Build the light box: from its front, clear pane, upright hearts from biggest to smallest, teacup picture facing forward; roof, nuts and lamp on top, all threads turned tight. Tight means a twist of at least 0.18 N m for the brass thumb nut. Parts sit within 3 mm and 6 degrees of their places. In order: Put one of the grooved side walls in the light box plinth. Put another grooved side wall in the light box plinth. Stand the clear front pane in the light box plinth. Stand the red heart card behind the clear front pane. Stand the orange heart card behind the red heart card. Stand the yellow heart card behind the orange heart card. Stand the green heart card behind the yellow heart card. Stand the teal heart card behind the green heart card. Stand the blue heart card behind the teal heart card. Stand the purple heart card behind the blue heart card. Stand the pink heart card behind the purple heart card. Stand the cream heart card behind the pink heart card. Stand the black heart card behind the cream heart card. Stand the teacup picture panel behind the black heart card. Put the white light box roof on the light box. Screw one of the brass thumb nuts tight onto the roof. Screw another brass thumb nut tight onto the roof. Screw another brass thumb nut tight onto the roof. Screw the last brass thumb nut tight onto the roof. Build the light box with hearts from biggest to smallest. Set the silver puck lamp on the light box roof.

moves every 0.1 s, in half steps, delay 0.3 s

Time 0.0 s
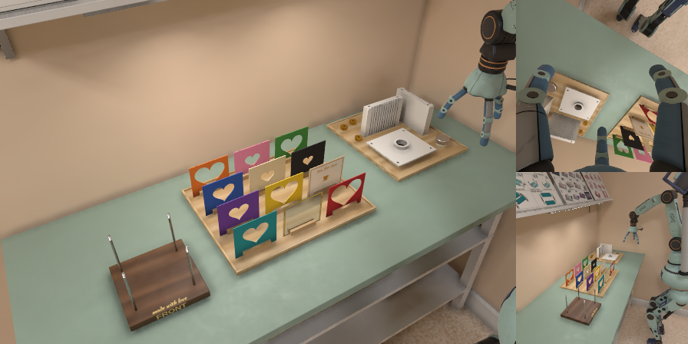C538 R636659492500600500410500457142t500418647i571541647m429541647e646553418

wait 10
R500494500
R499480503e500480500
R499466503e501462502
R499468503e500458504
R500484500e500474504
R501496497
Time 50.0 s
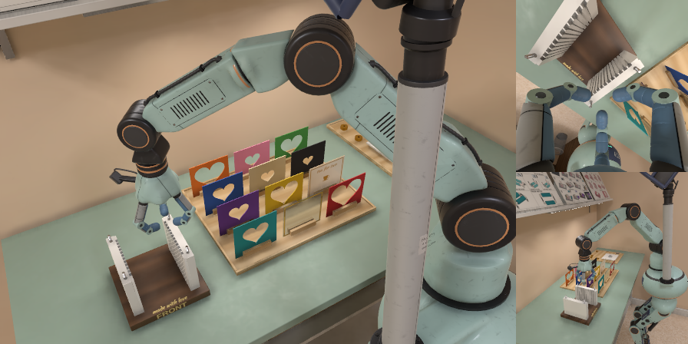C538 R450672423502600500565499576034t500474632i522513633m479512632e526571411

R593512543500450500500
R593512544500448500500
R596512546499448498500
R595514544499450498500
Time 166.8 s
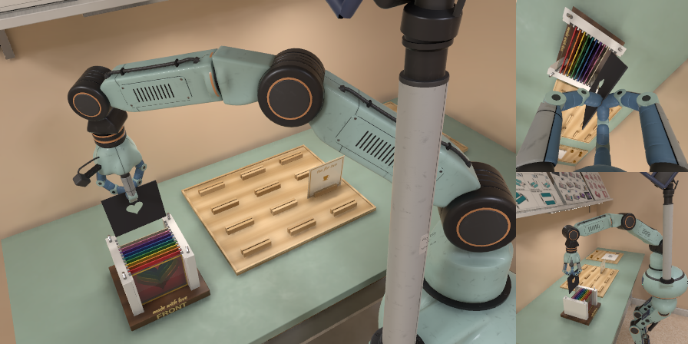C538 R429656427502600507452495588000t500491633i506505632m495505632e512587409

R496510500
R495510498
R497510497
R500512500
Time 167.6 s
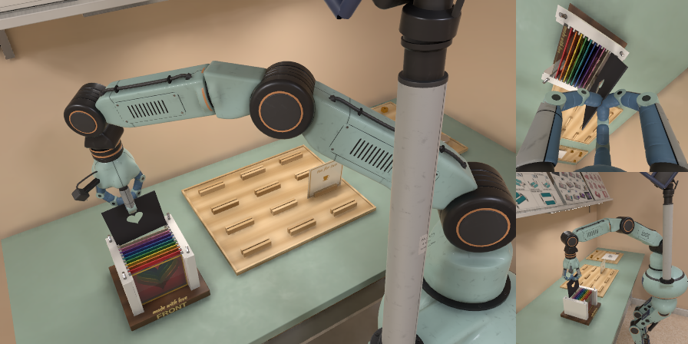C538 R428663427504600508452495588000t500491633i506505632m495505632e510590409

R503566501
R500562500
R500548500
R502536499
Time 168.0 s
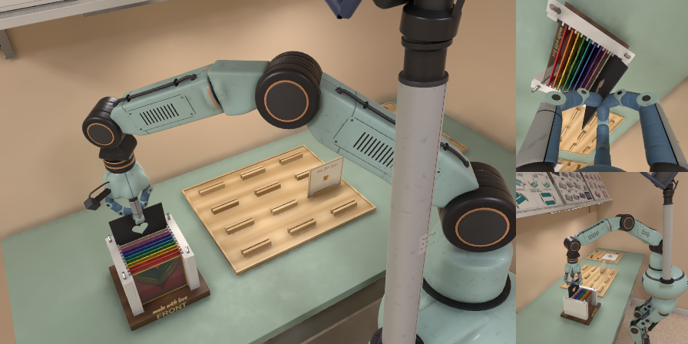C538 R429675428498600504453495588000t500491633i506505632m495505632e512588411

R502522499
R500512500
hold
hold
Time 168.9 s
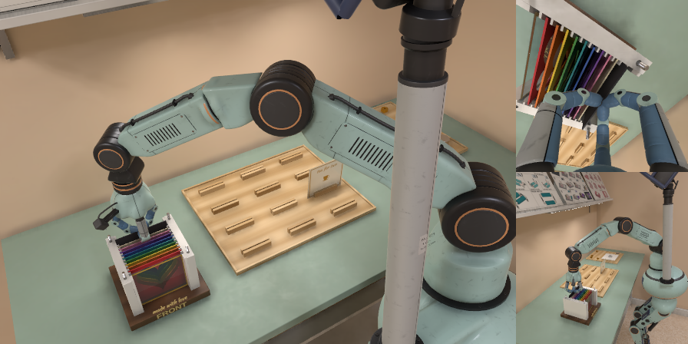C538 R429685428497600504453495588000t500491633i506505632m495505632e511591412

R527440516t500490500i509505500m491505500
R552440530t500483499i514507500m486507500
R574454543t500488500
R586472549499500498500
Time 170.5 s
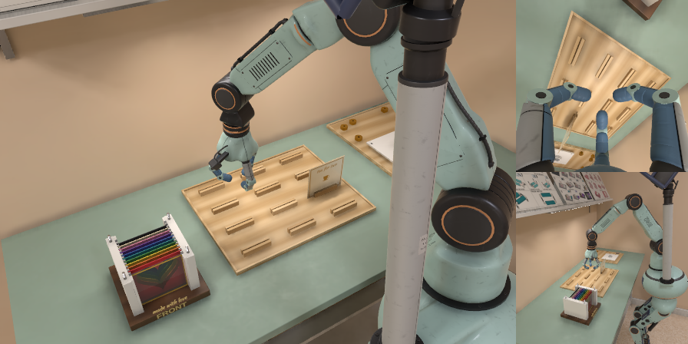C538 R489675461499600502452497588035t500474633i522513633m478513632e546559424

R594514553499498498500
R595514554
R595512554499500498500
R595512554499500498500
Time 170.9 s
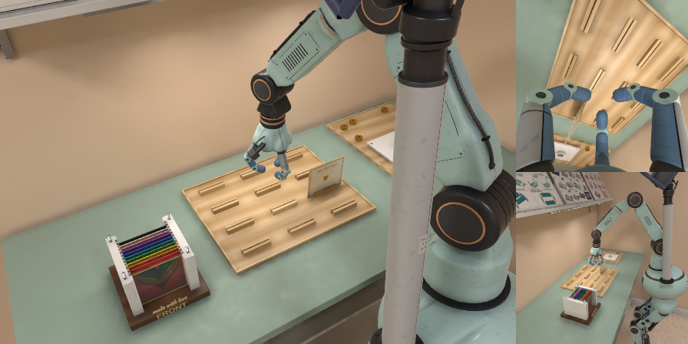C538 R511679474499600501451498587035t500474633i522513633m478513632e557557430

R595512554
R592512551
R576510544499500498500
R557508532
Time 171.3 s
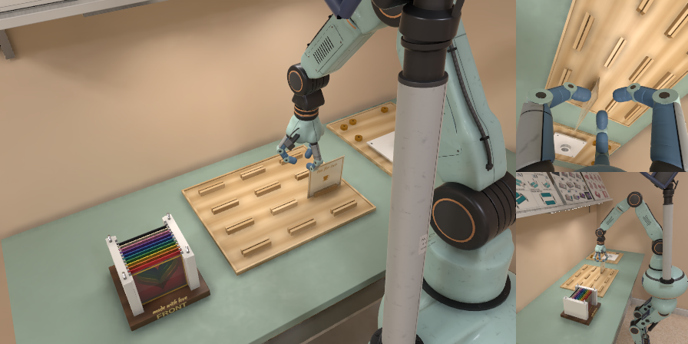C538 R530681485499600500451499587035t500474633i522513633m478513632e562556434

R532506518
hold
hold
hold
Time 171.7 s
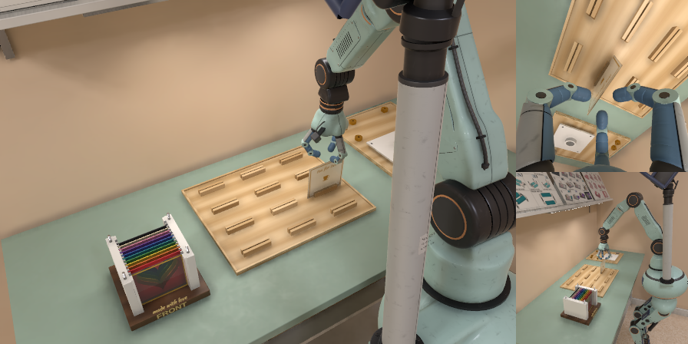C538 R545683493499600500451500587035t500474633i522513633m478513632e568558439

hold
hold
hold
R496512506t500506500i496497500m504498501
R492526514
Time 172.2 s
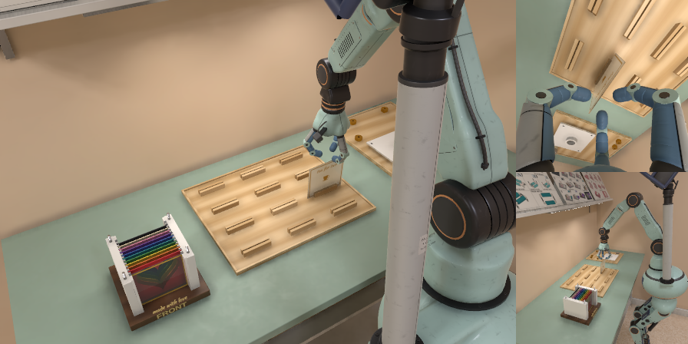C538 R545683493500600500451500587035t500474633i522513633m478513632e568558439

R493532511i496497500m504498500
R496528506t500499500i499500500m501499500
R500526500502502499500t500501499i497498498m504498498
R500524500t500502500i498499500m502499500
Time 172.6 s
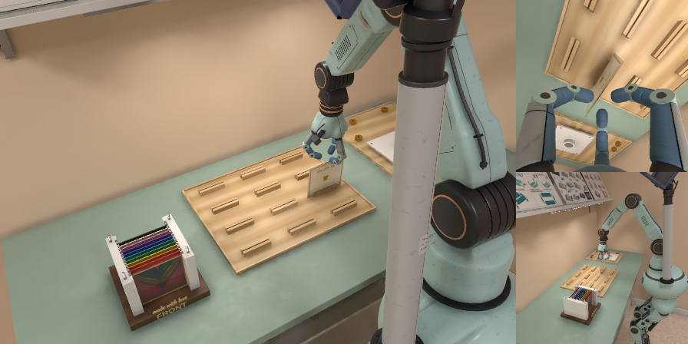C538 R544687495500600500451500587027t500479633i519511633m481511633e567560441

R500514500500500500500t500502499i496498498m504498498
R500504500t500502501i499499501m501499501
Rt500502498i497498498m504498498
Rt500499500i501500501m499500501
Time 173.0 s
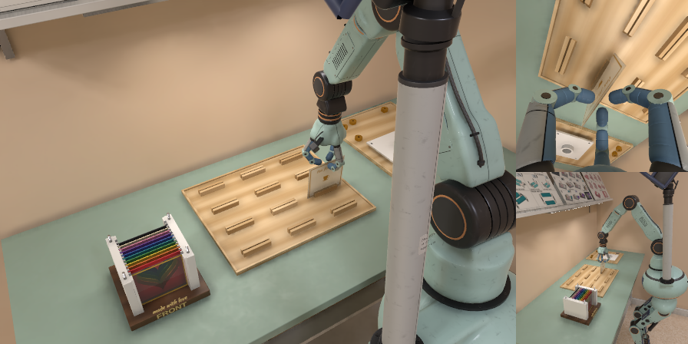C538 R544692495500600500451500587022t500481632i516510632m484510632e565562445

Rt500504500i497498501m504498501
Rm503498501
Ri496498501
Rt500504500i495498500m505497500
Rt500504500i495497500
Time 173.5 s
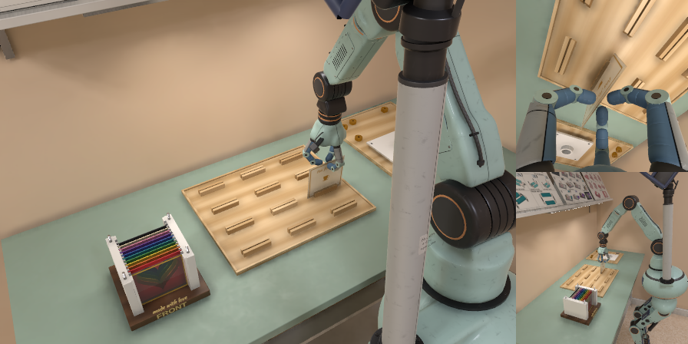C538 R544692495500600500451500587017t500483632i514508632m486508633e565563445

Rt500504500i495497500m504497500
Rt500504501i495497500m505497500
Rt500499500i495497499m501500499
Rt500502498i496498497m504498497
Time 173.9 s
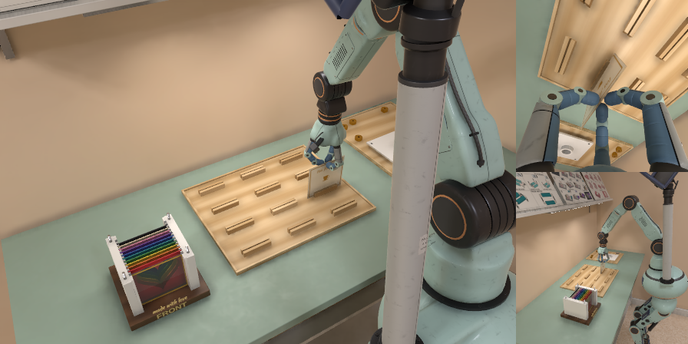C538 R544692495500600500451500587006t500488632i509505633m491505633e565563445

Rt500505495i493496493m507495493
Rt500509494i490494490m511494491
Rt500508495i491494491
Ri491494492
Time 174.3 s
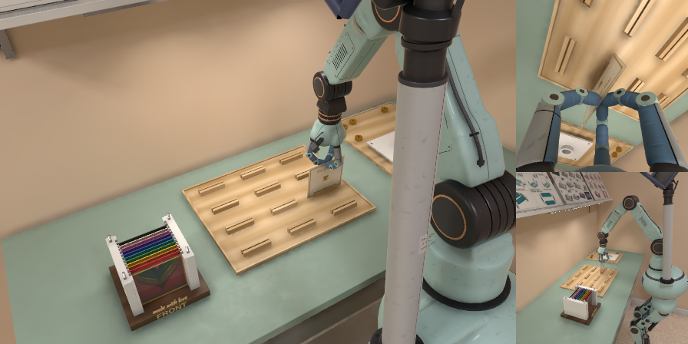C538 R544692495500600500451500587002t500489632i506504633m493504633e565563445

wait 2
R500476500
R497450499
R492430495
R478424487
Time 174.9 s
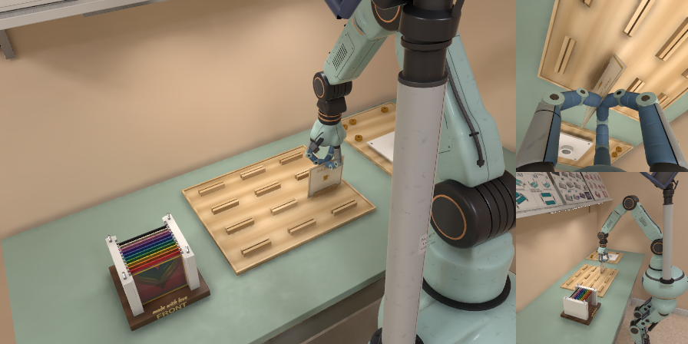C538 R544692495500600500451500587000t500490632i506504632m494504632e566562444

R457424475
R436432464
R422446456500500500500
R414458453
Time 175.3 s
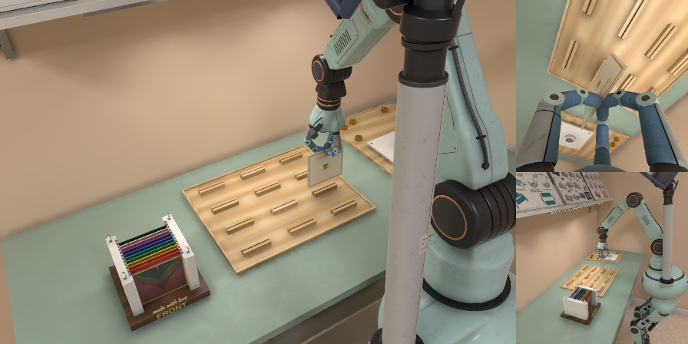C538 R541679494500600501451499587000t500490632i506504632m494504632e568557437

R412466452
R409472450501500502500
R408476447
R408480447
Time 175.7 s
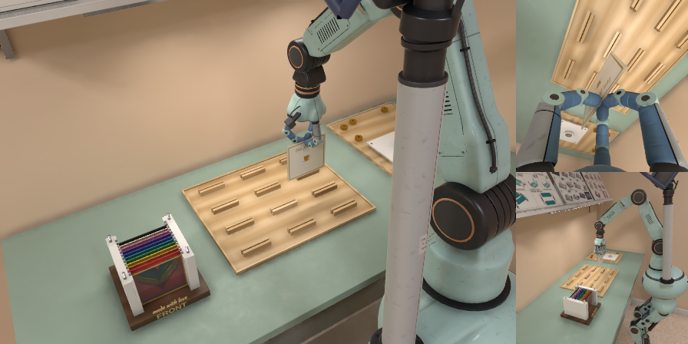C538 R523666484500600501451499587000t500490632i506504632m494504632e565552427

R408482447
R409484450501500502500
R408482449
R408484449501500502500
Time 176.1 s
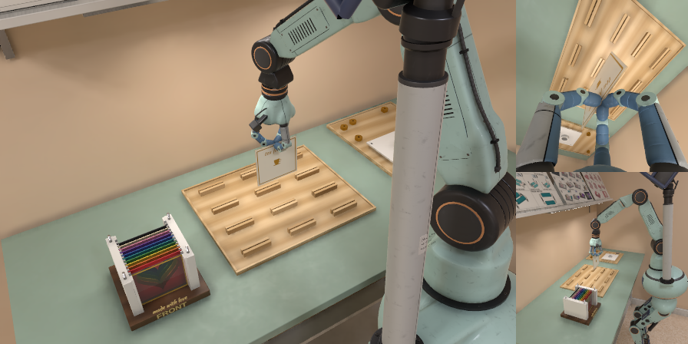C538 R503660473500600502451498587000t500490632i506504632m494504632e558553423

R408484449
R408484449501500502500
R408484447
R408486447501502502500
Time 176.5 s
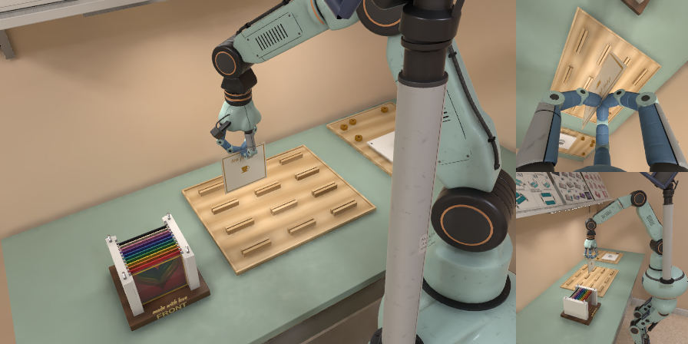C538 R483657461500600503451497587000t500490632i506504632m494504632e549556421

R408490449
R408494449501500502500
R410498448
R408498449501500502500
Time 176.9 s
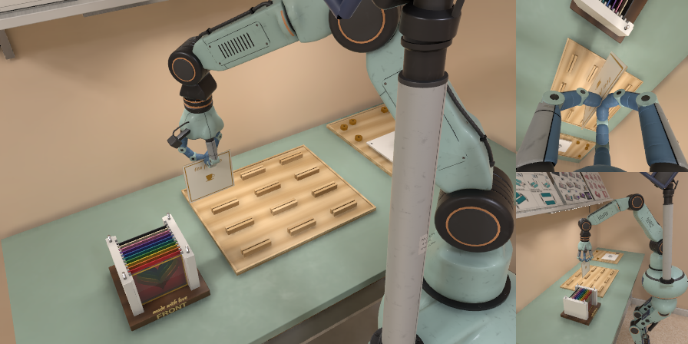C538 R466654451499600504452496588000t500490632i506504632m494504632e541560419

R408500449
R411502450501500502500
R426502457
R443502468
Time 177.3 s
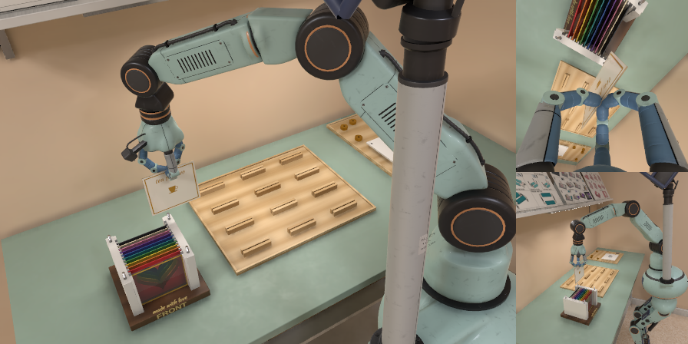C538 R446653440499600504452496588000t500490632i506504632m494504632e527570415

R470500483
R492500495501500502500
hold
hold
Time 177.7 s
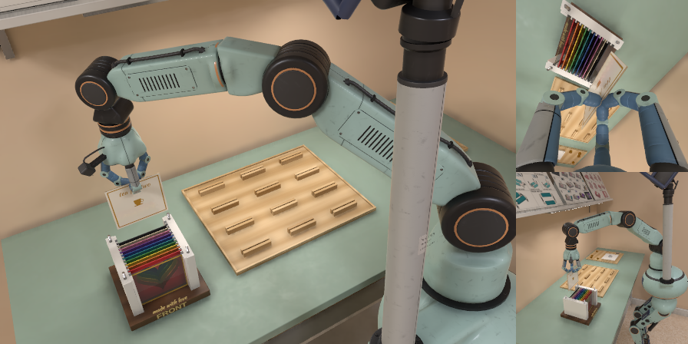C538 R429653431499600505452495588000t500490632i506504632m494504632e515584411

hold
hold
hold
R496516500503500497500
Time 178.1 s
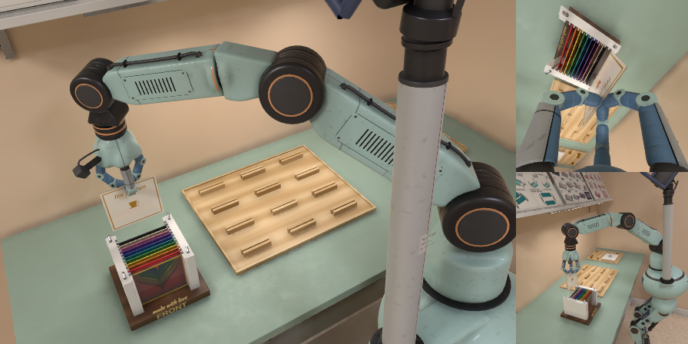C538 R428653430498600505452495588000t500490632i506504632m494504632e514585411

R490532497507500491500
R492534496
R497524497
R500512500
R500510500
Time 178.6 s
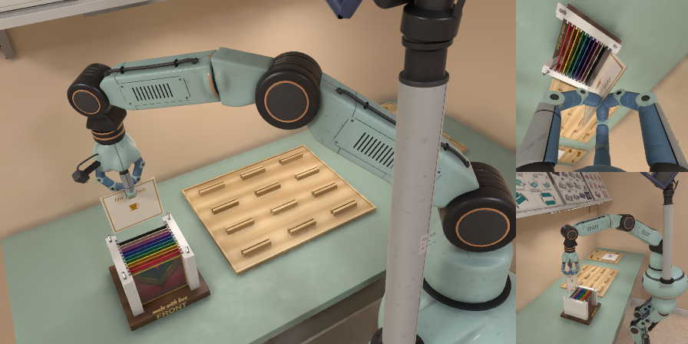C538 R427657430502600508452494588000t500490632i506504632m494504632e511590410

R497510499
R495510498
R495510498
R499514498
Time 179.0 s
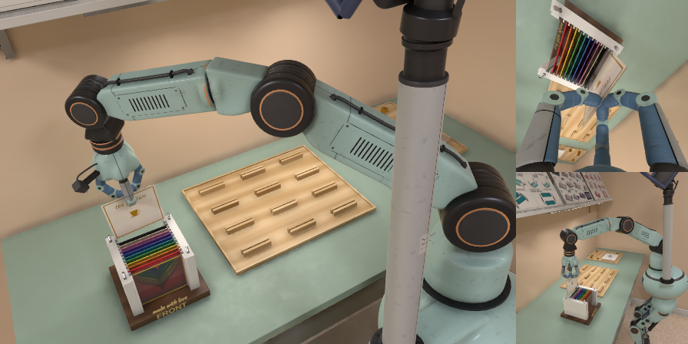C538 R427660430502600508452494587000t500490632i506504632m494504632e510591410

R505522502497500503500
R508534505496500508500
R510548505496500508500
R508560504496500508500
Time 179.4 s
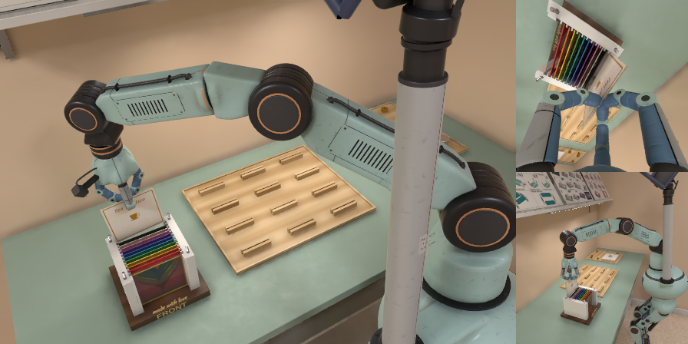C538 R426663429502600508452494587000t500490632i506504632m494504632e510592410

R503566503
R501562502
R500550500
R499536498
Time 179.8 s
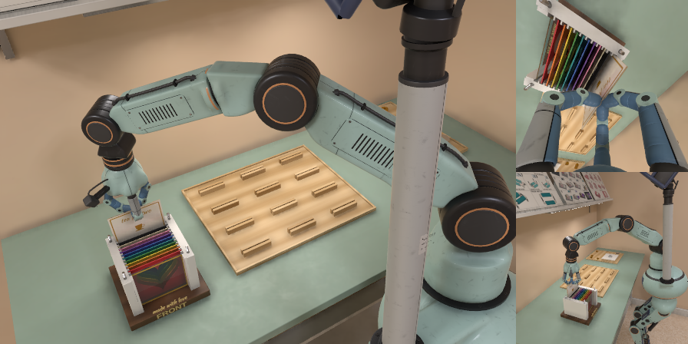C538 R428674430497600505452494588000t500490632i506504632m494504632e512589412

R500522500
R500510500
R500504500
hold
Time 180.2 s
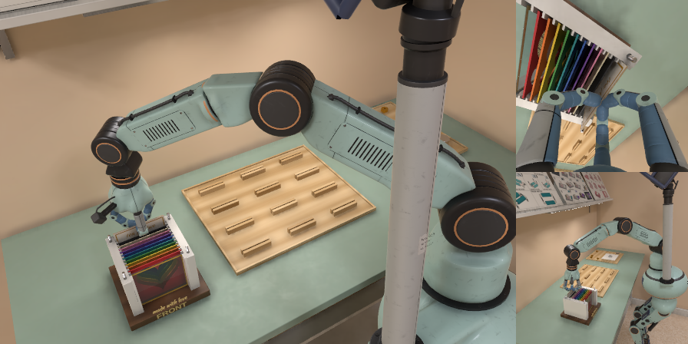C538 R428684430497600505452494588000t500490632i506504632m494504632e510592412

hold
hold
R500498500t500504498i495497496m505497496
R500492500t500501500i499500500m501500500
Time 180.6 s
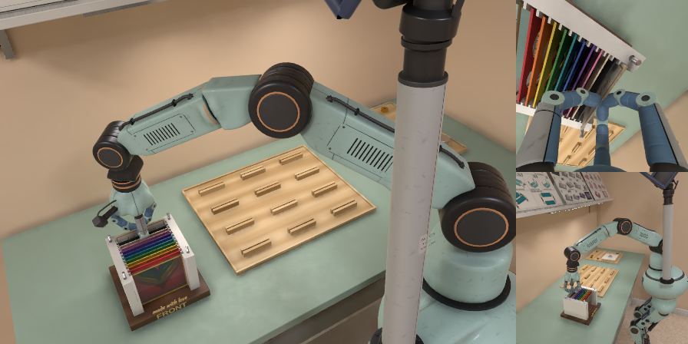C538 R428685430497600505452494588000t500490632i506504632m494504632e510593413

R502470499t500498500i502501500m498501500
R506448504t500495500i504502500m496502500
R530440519t500488501i510506500m490505500
R553446534t500483501i514508500m486507500
R559462538t500489501
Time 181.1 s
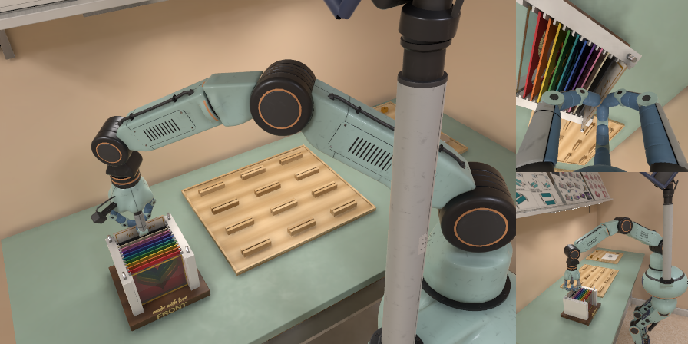C538 R429679431496600505452494588004t500488632i507505632m492505632e512590412

R550484531t500496499i508504500
R527496516t500501499
R508500505
hold
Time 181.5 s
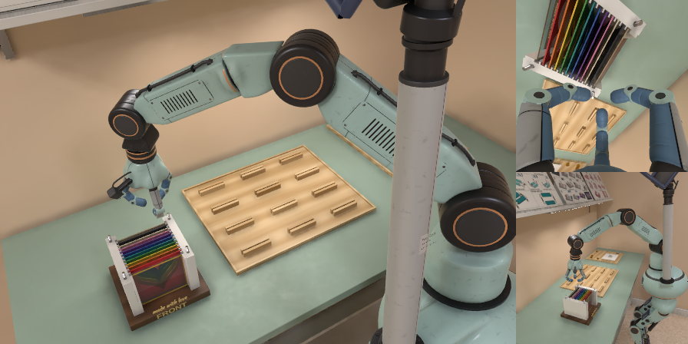C538 R440671438496600505452493588033t500474633i520513632m480512632e521578416

hold
Rt500499501m499501501
Rt500493506i506503506m494504506
Rt500476514i521512514m479512514
Rt500462515i534519515m466519515
Rt500456509i539522509m461522509
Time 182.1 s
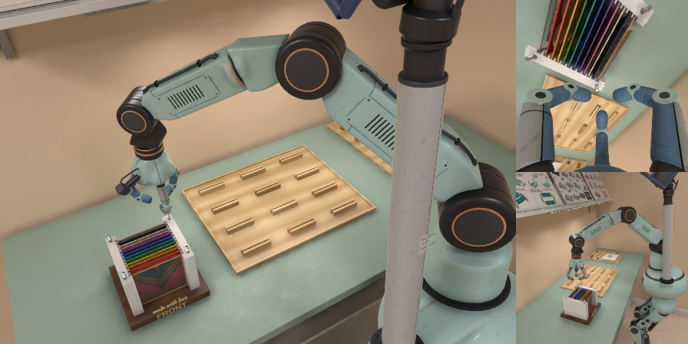C538 R441671438496600505452494588034t500475632i522513632m478512632e521577416

Rt500465501i528516502m472516502
Rt500479498i519511498m481511498
hold
hold
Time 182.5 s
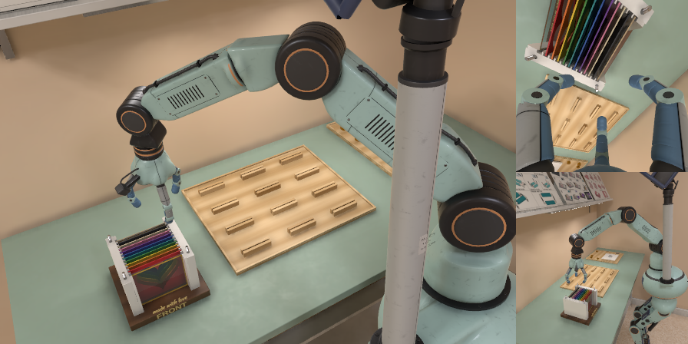C538 R441671438497600505452494588104t500439649i552530649m448530649e521577416

hold
R523504515t500506500i495497500m505497500
R550508531t500513500i490494500m511494500
R572510546i490494500
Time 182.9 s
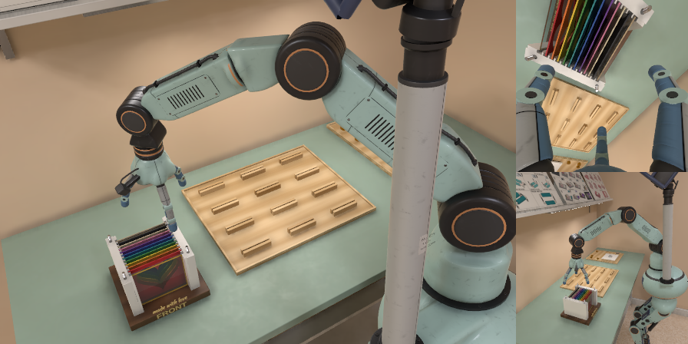C538 R441671438497600505452494588142t500418647i570541647m429541647e521577416

R586512553497500499500t500510500i491495500m509495500
R591514556t500506500i491495500m510495500
R591514556t500505500i491495500m510494500
R592514558t500505500i491495500m510494500
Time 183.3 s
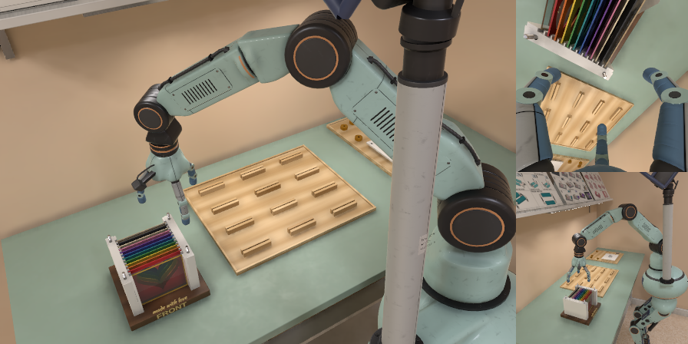C538 R453673446496600505452494588124t500430647i561535647m440535647e530570420

R592514558t500506500i491495500m510494500
R592514558499500498500t500507500i491495500m510494500
R592514558t500508500i490494500m510494500
R589514557t500508500i490494500m510494500
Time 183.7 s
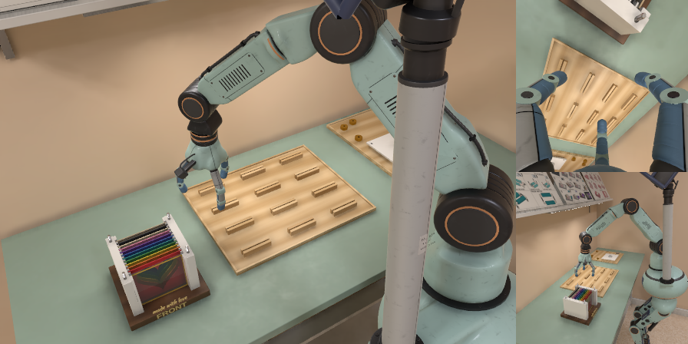C538 R472676458496600504452495588103t500437647i551529647m450529647e540564425

R591514556t500509500i490494500m504498500
R591514556499498498500t500508500i496497500m505497500
R591514556t500509500i496498500
R591516556t500500499i497499499
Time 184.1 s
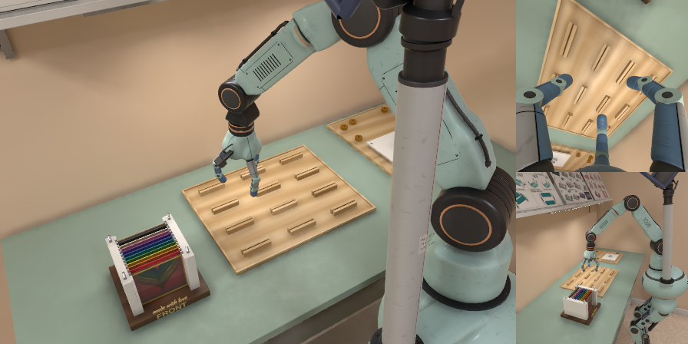C538 R492679470497600504452495588080t500446647i540523647m462522647e549561430

R589514557499500498500t500505499i491495498m509495498
R592514558t500505500i499500500m501500500
R591514556t500505500
R591514556501500497500t500501500i503502500m497502500
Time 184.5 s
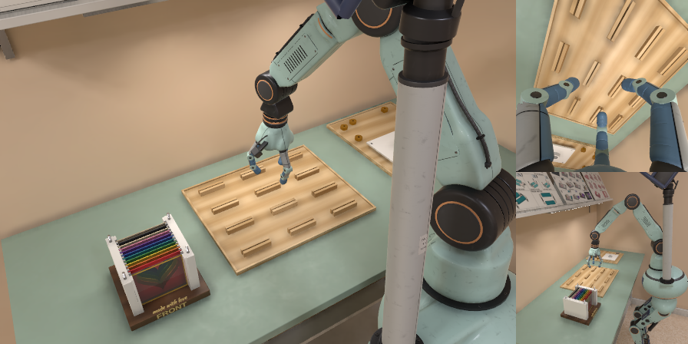C538 R510682480497600503451496587069t500454647i535520647m465520647e555560434

R591514556t500502500i502501500m498501500
R591516556499500498500
R591516556
R592514558499500498500
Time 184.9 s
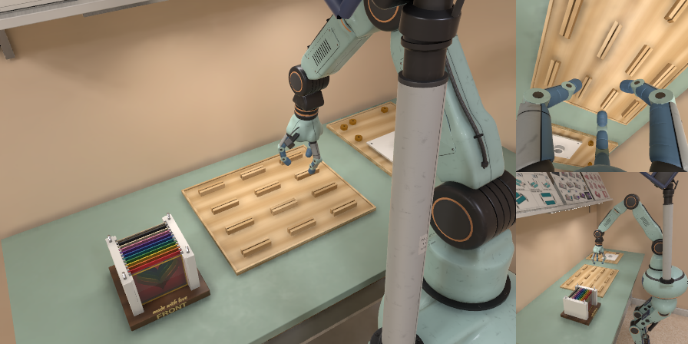C538 R529685493497600502451497587064t500458646i533520647m467520647e562560440

R594514557
R593514555
R591514556499500498500
R591514556
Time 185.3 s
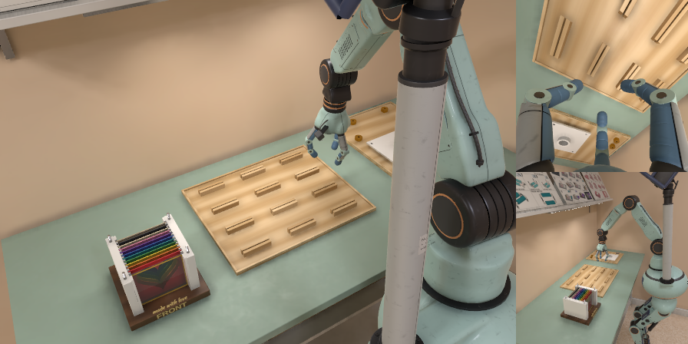C538 R549688505498600501451498587063t500460646i534520646m466520646e569563447

R591516556
R588516555501498497500
R591514556
R591514556
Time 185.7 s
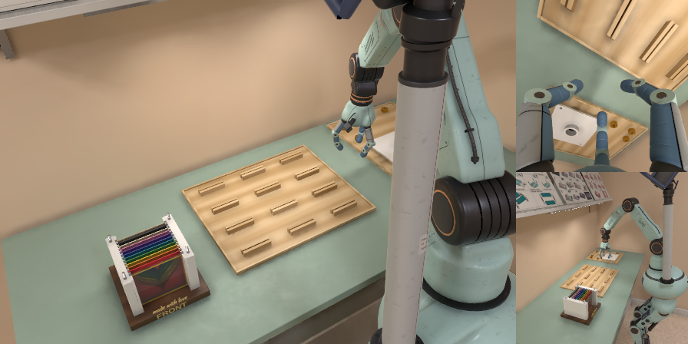C538 R569692517498600500451499587063t500460647i534520646m466520646e577568455

R594514557499500498500
R591516556
R586514553
R574512543
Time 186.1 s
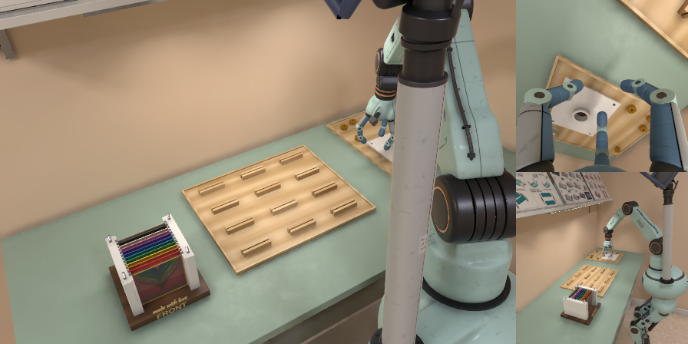C538 R589695529499600500450499587063t500460647i534520646m466520646e586576463

R554508531
R528504517
R508502505
hold
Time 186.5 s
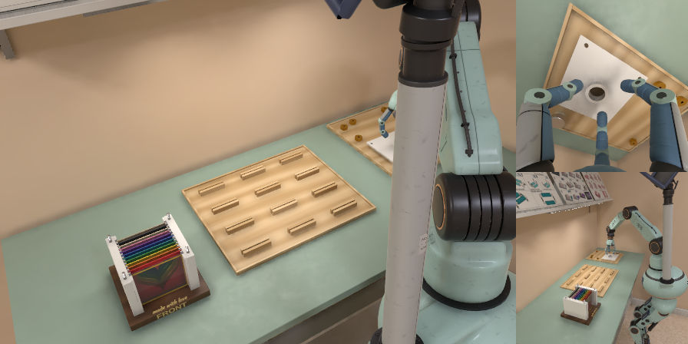C538 R609698541499600500450500587063t500460647i534520646m466520646e597588471

hold
hold
hold
hold
